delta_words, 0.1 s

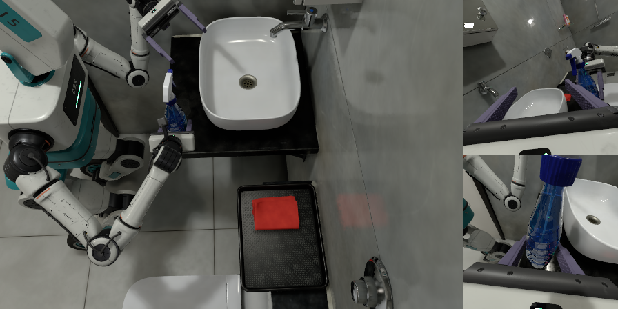R -196 1073 685, -3 59 80, 100 0 5, 70. L -156 892 866, 66 7 -75, -73 32 -61, 128. Camera 1912, -1 88 47, 100 2 0

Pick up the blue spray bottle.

R right 30 up 4 near 14 tipaway 1 cw 9 close 8 L right 0
